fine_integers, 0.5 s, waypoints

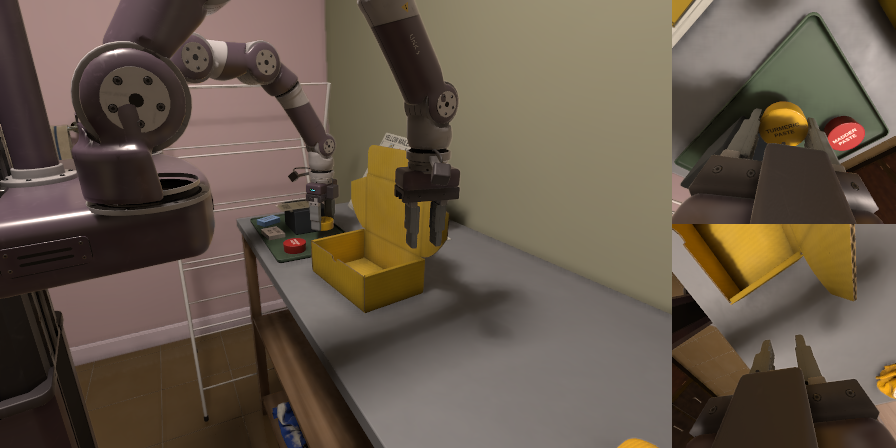R 474 -204 1022, -1 0 -100, 94 -35 -1, 32. L 539 282 903, -1 0 -100, -88 -48 1, 61. Base. Camera 25 -677 1272, 47 82 -33, 86 -51 -3
47419,-20359,102224,-25749,-17893,49,3244,53890,28237,90280,26942,-16065,-141,6117,0,0,0

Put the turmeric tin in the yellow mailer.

47370,-20385,102241,-25750,-17894,37,3244,50615,23659,98131,25952,-17692,-74,5903,-1,1,2
